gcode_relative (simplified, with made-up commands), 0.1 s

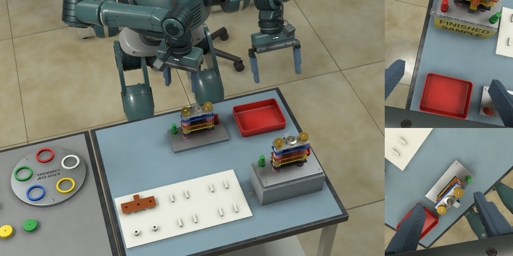R 487 -69 283, -1 0 -100, -59 -81 1, 64. L 480 206 236, 48 0 -88, 0 -100 -1, 110. Base. Camera 1688 -330 1454, -66 16 -74, 27 96 -3

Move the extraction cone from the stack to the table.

T1 G91 G1 X-4.8 Y4.8 Z-9.6 A0.0 B0.0 C-5.5 S39.0
